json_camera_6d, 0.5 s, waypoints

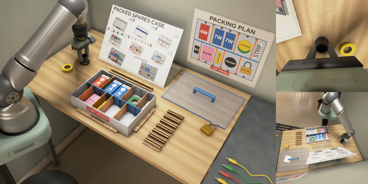R -292 -189 1590, -1 72 70, -57 57 -60, 38. Base. Camera 1016, 1 -72 -70
{"arm": {"position": [-0.292, -0.189, 1.590], "rotation": [0.824, 0.403, -0.398, -0.566, 0.570, -0.596], "gripper": 0.038}, "base": [0.000, 0.000, 0.000]}

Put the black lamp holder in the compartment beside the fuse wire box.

{"arm": {"position": [-0.290, -0.215, 1.563], "rotation": [0.822, 0.406, -0.399, -0.569, 0.571, -0.591], "gripper": 0.028}, "base": [0.000, 0.000, 0.000]}
